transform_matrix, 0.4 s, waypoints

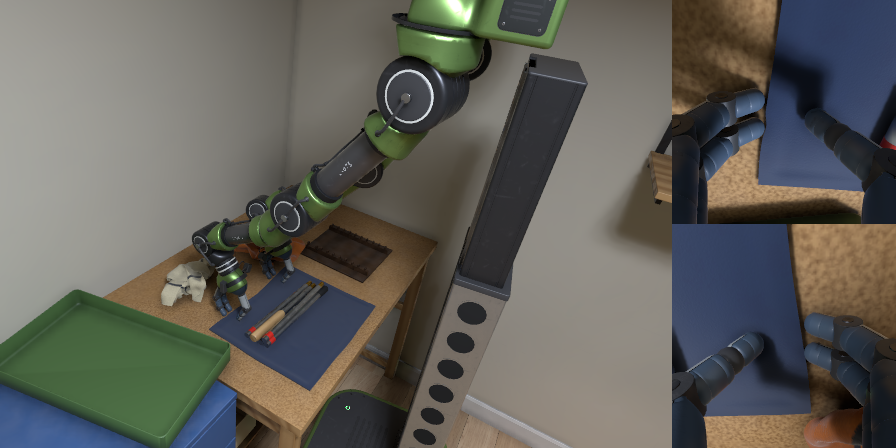R 457 -71 18, -2 0 -100, 99 -13 -2, 29, tips 0 -23 145, 12 23 146, -12 22 146. L 488 139 18, -2 0 -100, -99 14 2, 28, tips 0 24 145, 12 -22 147, -12 -21 147. Base. Camera -34 956 939, 25 -81 -52, -92 -37 13
right matrix: 0.134 0.991 -0.025 0.457 0.991 -0.134 0.001 -0.071 -0.003 -0.025 -1.000 0.018; gripper: 0.029; thumb: 0.000 -0.023 0.145; index: 0.012 0.023 0.146; middle: -0.012 0.022 0.146
left matrix: -0.137 -0.990 -0.020 0.488 -0.991 0.136 0.003 0.139 0.000 0.020 -1.000 0.018; gripper: 0.028; thumb: 0.000 0.024 0.145; index: 0.012 -0.022 0.147; middle: -0.012 -0.021 0.147
base: 0.000 0.000 0.000

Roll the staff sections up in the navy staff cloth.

right matrix: 0.134 0.991 -0.021 0.450 0.991 -0.134 0.000 -0.070 -0.003 -0.020 -1.000 0.016; gripper: 0.016; thumb: 0.000 -0.017 0.145; index: 0.012 0.016 0.146; middle: -0.012 0.017 0.146
left matrix: -0.136 -0.991 -0.016 0.481 -0.991 0.136 0.001 0.139 0.001 0.016 -1.000 0.016; gripper: 0.014; thumb: 0.000 0.017 0.146; index: 0.012 -0.014 0.147; middle: -0.012 -0.012 0.147
